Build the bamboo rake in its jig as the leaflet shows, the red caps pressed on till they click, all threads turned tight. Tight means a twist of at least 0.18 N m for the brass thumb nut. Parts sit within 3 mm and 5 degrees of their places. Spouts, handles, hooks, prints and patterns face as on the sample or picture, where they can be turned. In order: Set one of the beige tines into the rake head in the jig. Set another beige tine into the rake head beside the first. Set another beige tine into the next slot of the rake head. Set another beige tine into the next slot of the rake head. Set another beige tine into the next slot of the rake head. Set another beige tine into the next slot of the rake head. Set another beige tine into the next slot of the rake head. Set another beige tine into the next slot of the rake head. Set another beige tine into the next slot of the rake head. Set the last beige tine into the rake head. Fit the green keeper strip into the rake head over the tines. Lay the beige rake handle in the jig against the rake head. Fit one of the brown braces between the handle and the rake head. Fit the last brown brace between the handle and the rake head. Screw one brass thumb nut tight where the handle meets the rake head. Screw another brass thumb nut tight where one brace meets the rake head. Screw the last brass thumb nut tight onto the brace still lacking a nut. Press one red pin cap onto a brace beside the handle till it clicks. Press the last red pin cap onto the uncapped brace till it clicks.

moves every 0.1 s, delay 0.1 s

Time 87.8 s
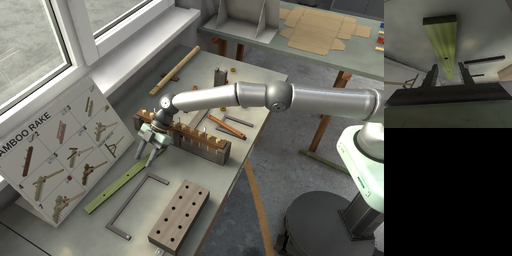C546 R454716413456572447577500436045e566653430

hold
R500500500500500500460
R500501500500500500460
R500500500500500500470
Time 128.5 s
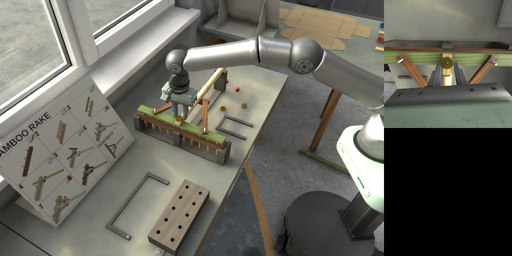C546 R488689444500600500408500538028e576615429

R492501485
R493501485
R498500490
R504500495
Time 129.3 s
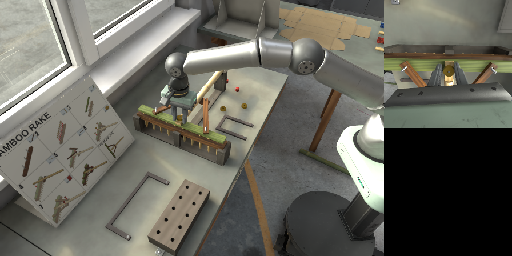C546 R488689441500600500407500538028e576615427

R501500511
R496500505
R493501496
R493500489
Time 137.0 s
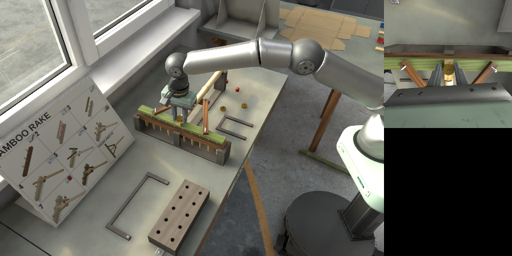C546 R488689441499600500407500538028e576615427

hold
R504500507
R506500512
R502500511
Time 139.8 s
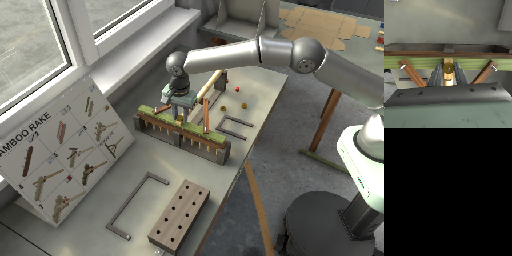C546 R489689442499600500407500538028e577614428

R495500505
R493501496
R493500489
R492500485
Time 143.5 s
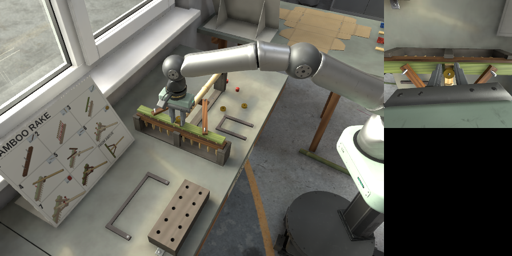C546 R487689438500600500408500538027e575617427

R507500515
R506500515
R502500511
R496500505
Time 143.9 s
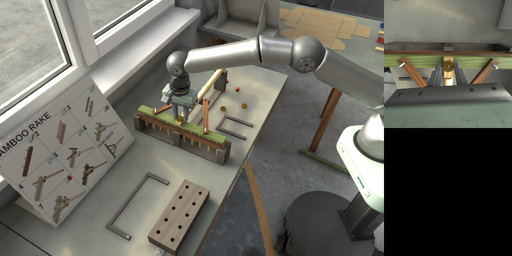C546 R489689443499600500408500538028e577614429

R493501496
R493501489
R492500485
R493500485
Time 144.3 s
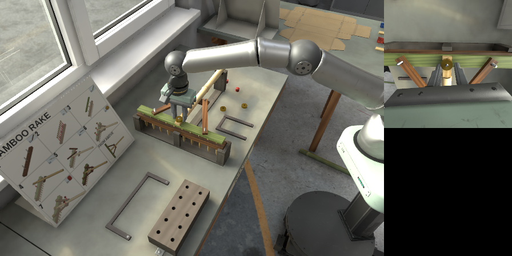C546 R487689442500600500407500538028e575617429

R498500489
R503500495
R506500504
R507500511
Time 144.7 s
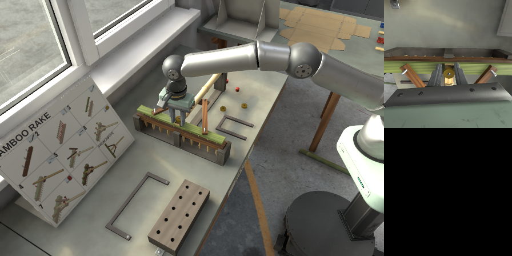C546 R487689438500600500408500538027e575617427

R507500515e504494503
R506500514
R501501510
R496500505
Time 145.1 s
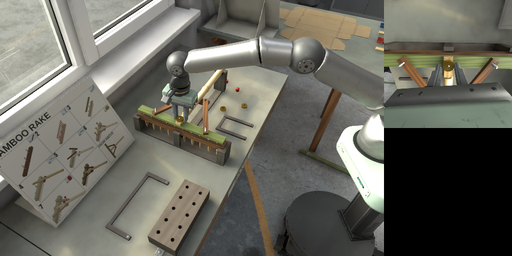C546 R489689443500600500407500538028e577614428

R493500496
R494500489
R495500491
hold
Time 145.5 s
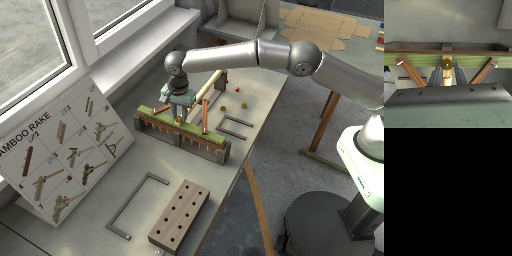C546 R487689442500600500407500538028e575617428

hold
hold
R500500500
R501501499500500501472
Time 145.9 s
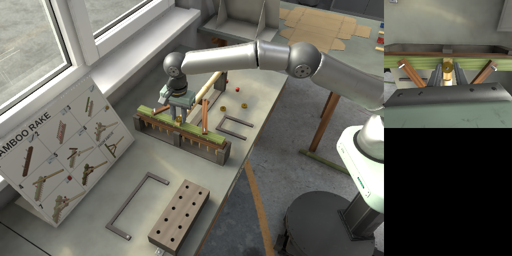C546 R487689441501600500407501538028e575618428

hold
R501500500
hold
hold
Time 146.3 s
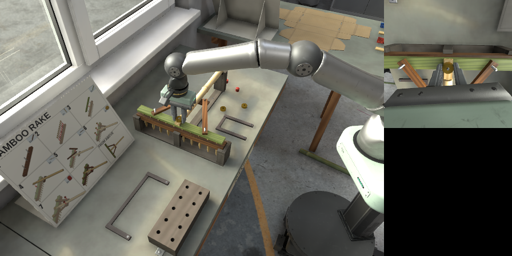C546 R487689441500600500407500538024e576616427

hold
R500500500500523500500
R500500500500545500500
R500500500500552500500
R499500500500552500500
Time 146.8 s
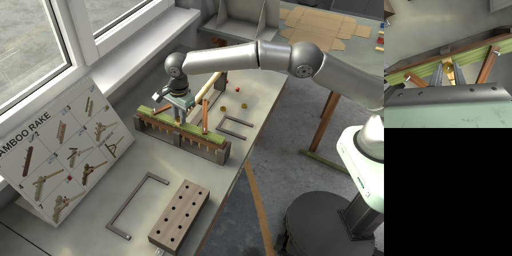C546 R488689441500600500432500574023e576616426

R499500500500553500500
R499500500500553500500
R499500501500553500500
R499500501500553500500
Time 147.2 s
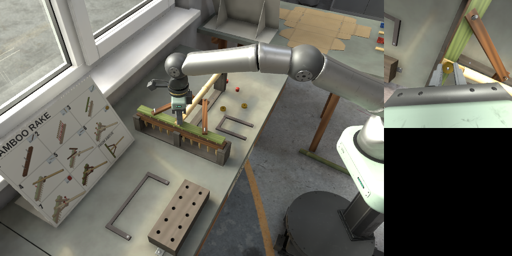C546 R488689441500600500506500600023e575617423

R499500501500552500500
R499500501500552500500
R499500502500553500500
R499500502500553500500
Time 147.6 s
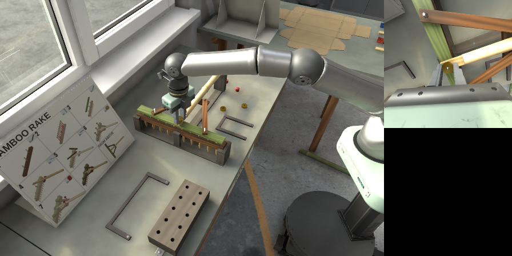C546 R488690441500600500576500565023e575618420

R499500502500553500500
R499500502500553500500
R500500502500553500500e497505491
R500500502500553500500
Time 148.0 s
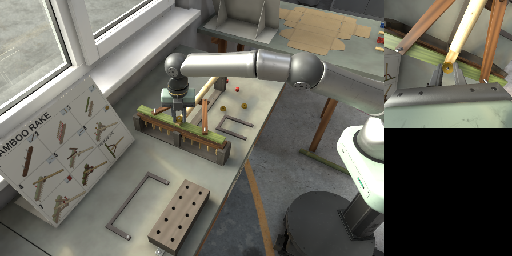C546 R487690441500600499599500490023e574619417

R500500501500553500500
R500500501500553499500
R501500501500553499500
R501500501500550499500
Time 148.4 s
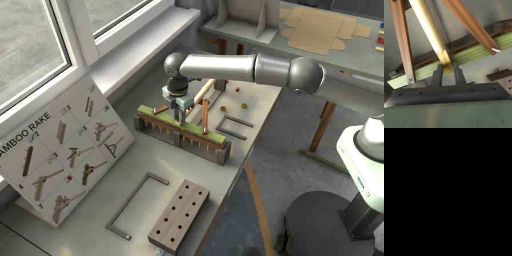C546 R487690441500600500562500421023e573621414

R501500501500532500500
hold
hold
hold
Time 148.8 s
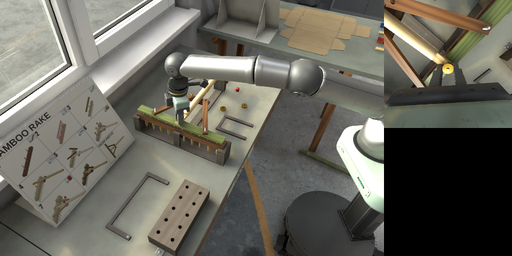C546 R487690441499600500529500404024e573622413

R500500500501501499512
hold
R500500500500501500500
hold
hold
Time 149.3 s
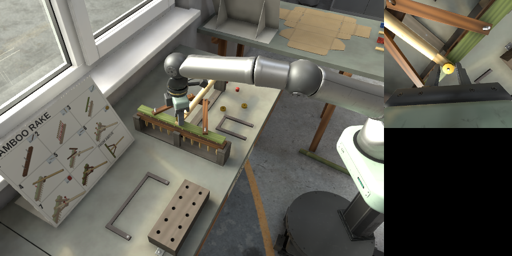C546 R487690441500600500528500404036e573622413

hold
R500489500500497500500
R501478501500492500505
R506474506500483500500
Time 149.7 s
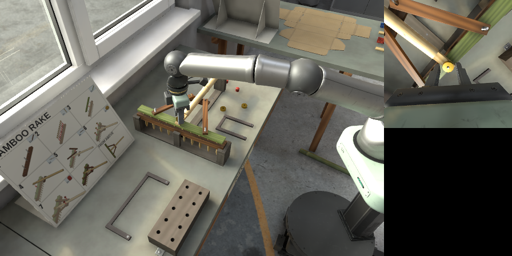C546 R487686441500600500532500405036e573622413

R512477512500475500500
R521487521500471500500
R528498529500470500500
R532506533500470500500
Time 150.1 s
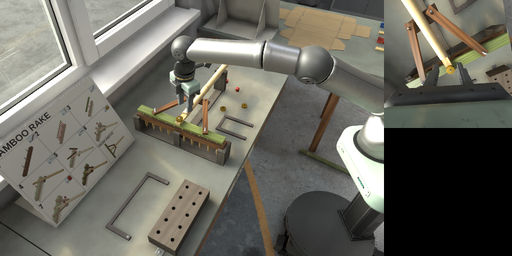C546 R494679448500600500565500424041e577613415

R533509535500470500500e514477508
R534510535500469499500
R534511535500469499500
R535510536500470500500
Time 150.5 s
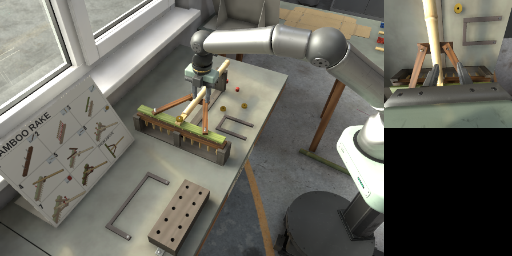C546 R509683464500600500592500461041e584602418

R534510535500470500500
R532513533500469500500
R529517530500469500500
R524522525501470500500
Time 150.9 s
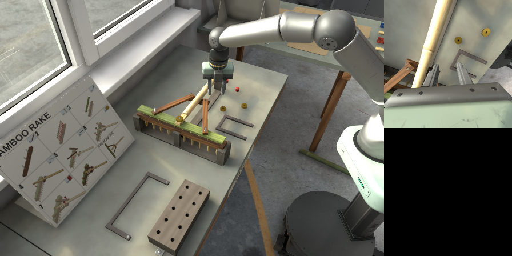C546 R524688478500600500600500507041e590595427

R519527520501470500500
R513533513500470500500
R508536509500472500500
R504531504500479500500
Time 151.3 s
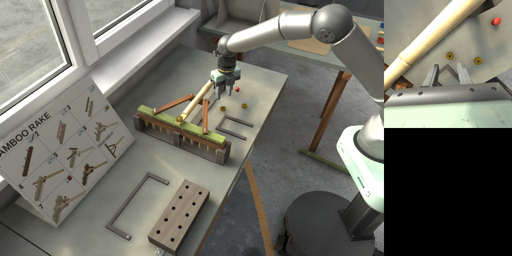C546 R532701486500600500586500550041e591595436

R501523501500485500500
R500512500500492500500
hold
hold
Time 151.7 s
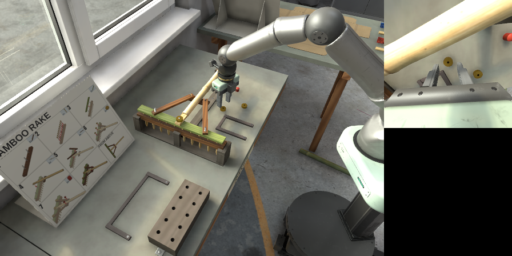C546 R532710487500600500575500566041e589599440

hold
R500510500
R500519500
R500521500
R500517501
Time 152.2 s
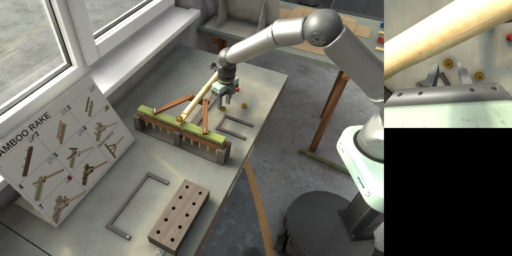C546 R532714487500600500575500566041e588601441

R500510500
R500504500
hold
R500500500500500500460
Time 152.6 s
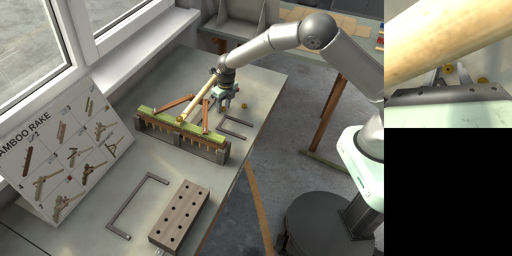C546 R532719487500600500576500566041e586603442

hold
hold
hold
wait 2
R500489500500498500500
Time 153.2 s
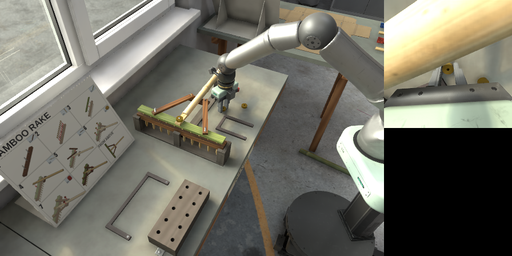C546 R532719487500600500576500566025e586603442

R500477499500495500500
R499469497500490500500
R497467493500485500500
R495468487500482500500
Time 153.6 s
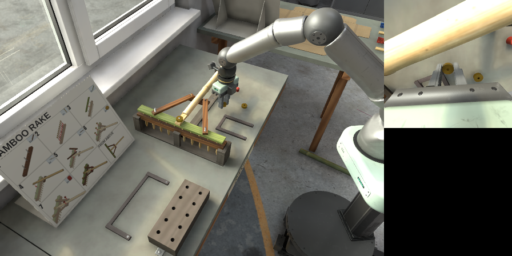C546 R532710486500600500570500572025e590599441

R493471481500482500500
R490477475500482499500
R488481469500481499500
R486484465500481500500
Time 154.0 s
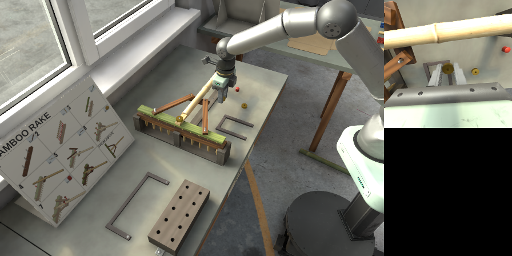C546 R529698478500600500548500588025e594592437

R486485463500482500500
R486486462500482500500
R486486462500482500500
R486486463500482500500
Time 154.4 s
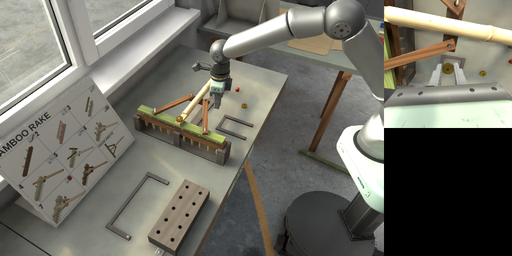C546 R523691462500600500521500598025e596589431

R485486462499482500500
R486485463499482500500
R486486463500481500500e498500485
R486486464500482500500
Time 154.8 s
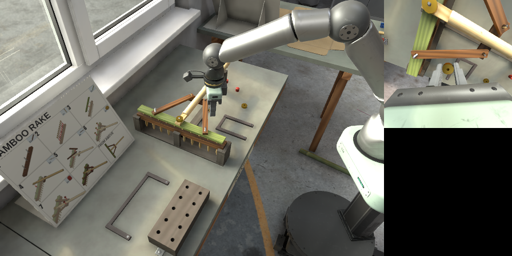C546 R516685446500600499493501600025e596589426

R487487465500483500500
R490490473500487500500
R493494481500491500500
R496497491
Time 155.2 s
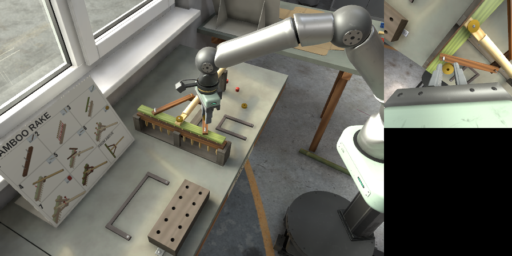C546 R511679431501600500468500595025e595589420

hold
R500500500499500501500
R500500500
R500499501500500500500
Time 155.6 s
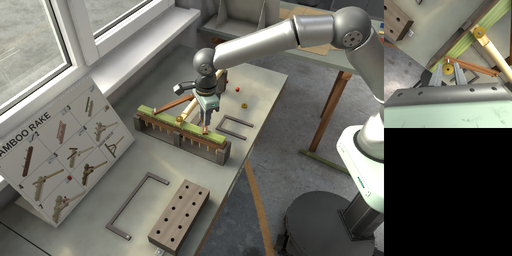C546 R510678429500600499464500593025e594589420

hold
R500502500
R501509500
R502516501
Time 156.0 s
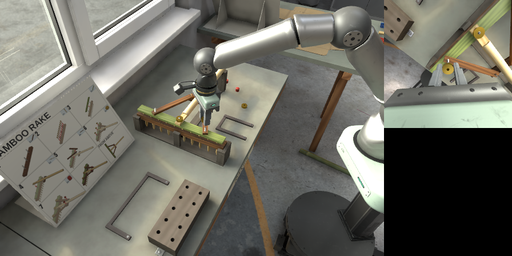C546 R510678429500600499464500593025e594589420

R502517501
R501514501
R500510500
R500508500
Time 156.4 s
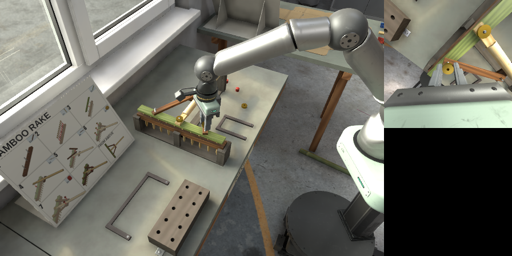C546 R510684429500600499464501593025e593591420

R500508500
R500507500
R500504500
hold
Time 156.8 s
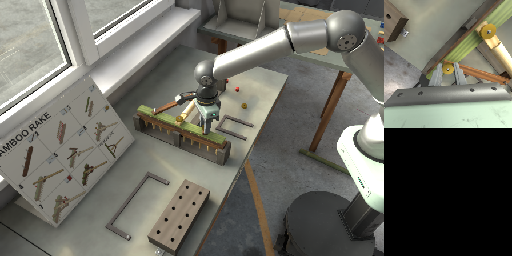C546 R510689429500600500464500593025e592592420

hold
R500501500500519500500
R500501500501538500500
R500501500501545500500
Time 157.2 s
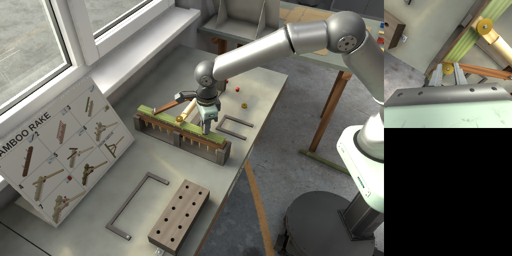C546 R510689429500600500483500599025e592592419

R500500500500543500510
R500500500500527500500
hold
R500500498
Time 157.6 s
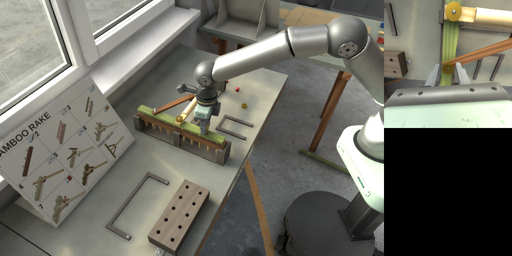C546 R510689429500600500532500595035e591593415

R501500496500500500500
R506499495500500500492
R511499496
R509500500
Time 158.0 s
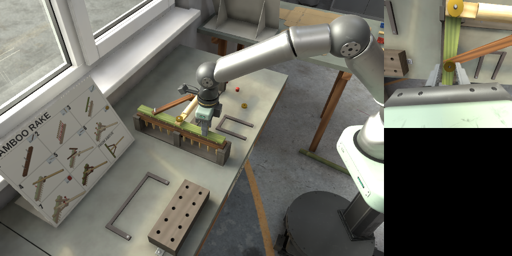C546 R511689428500600500532500595033e592592414

R503501504
R495500507
R489500506
R485500507
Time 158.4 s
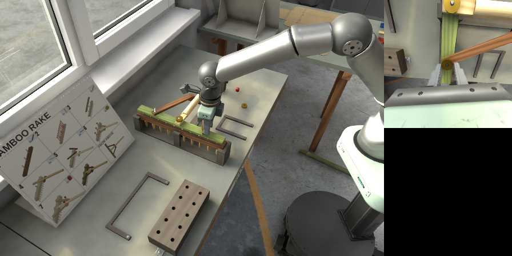C546 R512689429500600500532500595027e593591414

R485500506
R489500502
R496501496
R505500493
